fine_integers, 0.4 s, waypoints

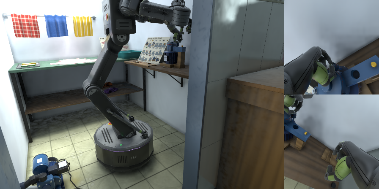R 473 -185 1035, 0 0 -100, 99 13 0, 23, tips 17 21 106, 17 73 107, 6 44 74, -10 40 66, -21 39 60. L 581 84 966, 0 1 -100, -98 -17 0, 0, tips 18 -37 105, 18 -58 108, 7 -44 64, -10 -42 56, -21 -40 52. Base. Camera -329 -1296 1027, 35 88 -32, 93 -38 -3
47307,-18492,103546,20634,23633,23,2299,1676,2053,10615,1692,7319,10727,616,4385,7430,-965,3987,6585,-2082,3923,5989,58105,8375,96604,-24045,20157,86,0,1817,-3682,10508,1839,-5771,10758,684,-4442,6370,-1002,-4204,5637,-2082,-4039,5151,0,0,0

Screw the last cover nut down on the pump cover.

47308,-18475,103561,20628,23628,11,2362,1680,2046,10616,1655,7397,10760,617,4386,7440,-970,3995,6563,-2064,3919,5988,58118,8395,96558,-24080,20132,53,0,1774,-3673,10550,1846,-5641,10689,685,-4379,6738,-1018,-4191,5910,-2083,-4044,5412,-6,-3,-4
